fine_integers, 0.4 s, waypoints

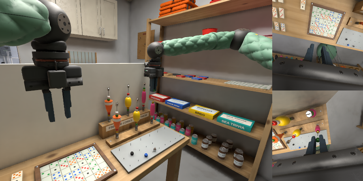R 720 -64 232, 0 0 -100, 5 -100 0, 12. L 568 410 257, 0 0 -100, 5 -100 0, 24. Camera 215 438 401, 77 -58 -25, -60 -80 3
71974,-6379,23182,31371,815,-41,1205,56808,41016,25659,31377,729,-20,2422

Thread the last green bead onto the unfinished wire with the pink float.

72001,-6353,22797,31375,793,-37,6,56751,41048,25675,31381,730,-17,2422
